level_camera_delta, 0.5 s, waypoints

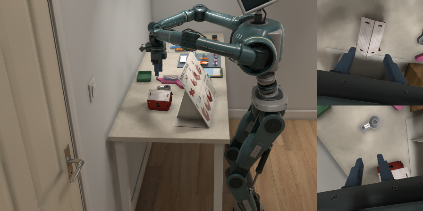R -51 838 2222, 2 100 0, 95 -1 -30, 30. L -40 817 2032, -1 100 0, 28 0 96, 60. Base. Camera 1871, -2 45 89, 100 5 0

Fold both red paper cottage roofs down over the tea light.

done
